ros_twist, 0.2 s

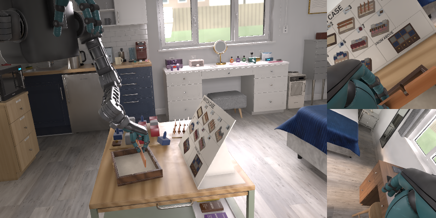R 598 -448 606, 0 0 -100, 100 0 0, 96, tips 15 -12 123, 21 106 124, 4 106 125, -13 107 122. L 454 9 96, -1 7 -100, -79 -61 -4, 1, tips 15 -38 124, 24 -54 125, 6 -54 126, -10 -43 56. Base. Camera 1032 -936 590, -42 87 -28, 91 41 -7

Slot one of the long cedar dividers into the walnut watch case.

right_twist: {linear: {x: 0.000, y: 0.000, z: 0.000}, angular: {x: 0.00, y: 0.00, z: 0.00}}
right_gripper: {position: 0.096}
right_thumb: {thumb_x: 0.000, thumb_y: 0.000, thumb_z: 0.000}
right_index: {index_x: 0.000, index_y: 0.000, index_z: 0.000}
right_middle: {middle_x: 0.000, middle_y: 0.000, middle_z: 0.000}
right_ring: {ring_x: 0.000, ring_y: 0.000, ring_z: 0.000}
left_twist: {linear: {x: -0.036, y: 0.004, z: -0.060}, angular: {x: 0.11, y: -0.23, z: 0.13}}
left_gripper: {position: 0.000}
left_thumb: {thumb_x: 0.000, thumb_y: 0.000, thumb_z: 0.000}
left_index: {index_x: 0.000, index_y: 0.000, index_z: 0.000}
left_middle: {middle_x: 0.000, middle_y: 0.000, middle_z: 0.000}
left_ring: {ring_x: 0.000, ring_y: 0.000, ring_z: 0.000}
cmd_vel: {linear: {x: 0.000, y: 0.000}, angular: {z: 0.00}}
